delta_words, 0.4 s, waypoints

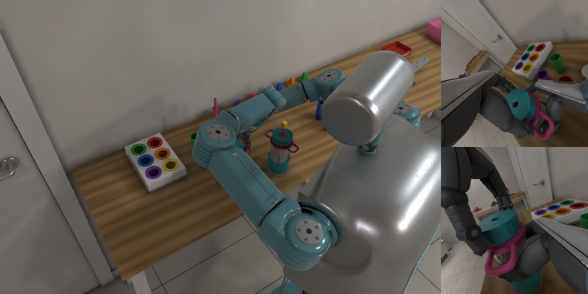R 34 964 850, 9 47 -87, -99 0 -11, 59, tips 15 7 124, 21 79 125, 4 82 125. L 38 887 855, 0 100 0, 98 0 19, 80, tips 15 1 124, 21 -94 126, 4 -94 125. Base. Camera 1917, 0 72 70, 100 1 0

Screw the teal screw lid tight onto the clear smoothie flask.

R right 0 tipnear 1 close 14t501530496i499481496m500489498 L right 0 tipaway 0 close 15t500490500i500509500m501510500 B500500500
